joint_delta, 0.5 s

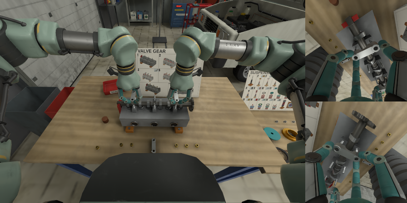R joints 100 31 -91 109 -117 111 44, 455 -110 1038, 1 0 -100, -100 1 -1, 49, tips 0 -67 149, 13 8 148, -14 8 148. L joints 110 26 -105 107 -103 96 47, 458 91 1038, 0 0 -100, 100 -2 0, 49, tips 0 67 148, 13 -8 148, -13 -8 148. Torso joints 384. Base. Head 0 48. Camera 106 0 1417, 67 0 -75, 0 -100 0

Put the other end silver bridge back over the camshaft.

R479502492509484482510485t500507501i491495496m509495496 L477504495506485480513485t500492501i490505495m509505496 B500500500 E500499
